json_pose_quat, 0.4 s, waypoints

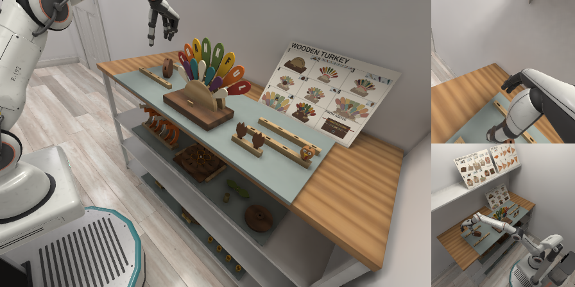R 727 450 1028, -4 16 -99, 88 48 4, 117, tips 21 -3 177, 34 135 178, 9 136 178, -14 57 94, -31 56 85. Base. Camera 245 -550 1297, 54 54 -65, 78 -62 12
{"arm": {"position": [0.727, 0.450, 1.028], "rotation": [0.057, -0.509, -0.857, -0.057], "gripper": 0.117, "thumb": [0.021, -0.003, 0.177], "index": [0.034, 0.135, 0.178], "middle": [0.009, 0.136, 0.178], "ring": [-0.014, 0.057, 0.094], "little": [-0.031, 0.056, 0.085]}, "base": [0.000, 0.000, 0.000]}

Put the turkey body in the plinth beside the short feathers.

{"arm": {"position": [0.717, 0.372, 1.015], "rotation": [0.101, -0.393, -0.914, 0.016], "thumb": [0.021, -0.002, 0.177], "index": [0.034, 0.136, 0.178], "little": [-0.030, 0.056, 0.085]}}
